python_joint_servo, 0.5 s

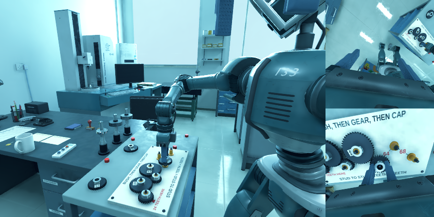R joints 76 60 -97 123 -106 78 -95, 356 -231 56, -1 1 -100, -35 -94 0, 28. L joints -11 140 46 96 144 -103 40, 342 239 492, 0 0 -100, 0 -100 0, 110. Torso joints 418. Base. Camera 462 427 445, -14 -96 -26, -99 14 0
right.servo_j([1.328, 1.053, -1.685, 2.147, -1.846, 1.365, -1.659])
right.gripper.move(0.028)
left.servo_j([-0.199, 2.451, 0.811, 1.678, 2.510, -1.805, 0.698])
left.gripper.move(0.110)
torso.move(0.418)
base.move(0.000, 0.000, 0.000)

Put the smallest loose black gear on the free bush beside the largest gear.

right.servo_j([1.296, 1.042, -1.699, 2.126, -1.881, 1.336, -1.658])
right.gripper.move(0.000)
